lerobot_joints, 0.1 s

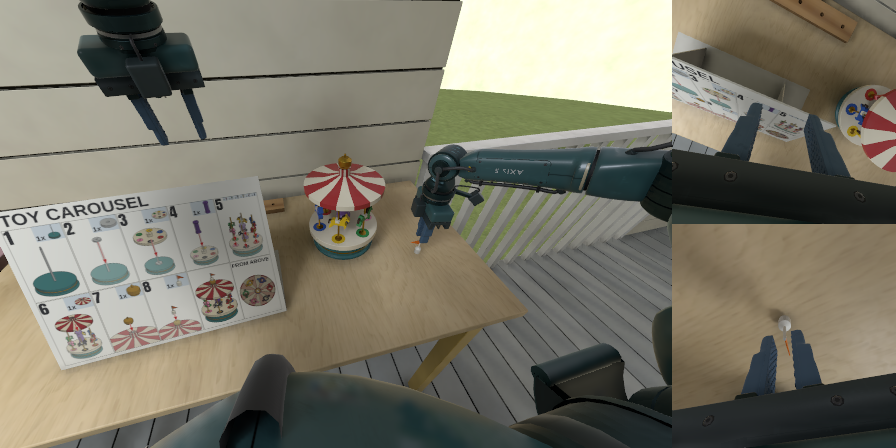R joints 99 59 -114 93 -86 74 134, 478 -348 66, 0 0 -100, -98 19 0, 17. L joints 120 26 -94 80 101 -98 -114, 529 129 361, 25 6 -97, 22 -97 0, 44. Torso joints 384. Base. Head -14 42. Camera 110 -20 499, 72 -18 -67, -24 -97 0
{"right_j1.pos": 98.5, "right_j2.pos": 59.1, "right_j3.pos": -113.5, "right_j4.pos": 93.0, "right_j5.pos": -86.4, "right_j6.pos": 73.8, "right_j7.pos": 133.8, "right_grip.pos": 15, "left_j1.pos": 120.0, "left_j2.pos": 26.0, "left_j3.pos": -93.6, "left_j4.pos": 79.8, "left_j5.pos": 101.1, "left_j6.pos": -98.0, "left_j7.pos": -113.7, "left_grip.pos": 40, "t1.pos": 384.5, "forward.pos": 0.0, "left.pos": 0.0, "turn_left.pos": 0.0, "pan.pos": -14.0, "tilt.pos": 42.0}

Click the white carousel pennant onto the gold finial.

{"right_j1.pos": 95.5, "right_j2.pos": 58.4, "right_j3.pos": -114.0, "right_j4.pos": 91.9, "right_j5.pos": -87.5, "right_j6.pos": 70.6, "right_j7.pos": 133.8, "right_grip.pos": 15, "left_j1.pos": 120.0, "left_j2.pos": 26.0, "left_j3.pos": -93.6, "left_j4.pos": 79.8, "left_j5.pos": 101.1, "left_j6.pos": -98.0, "left_j7.pos": -113.6, "left_grip.pos": 40, "t1.pos": 384.5, "forward.pos": 0.0, "left.pos": -0.1, "turn_left.pos": 0.0, "pan.pos": -13.9, "tilt.pos": 42.0}
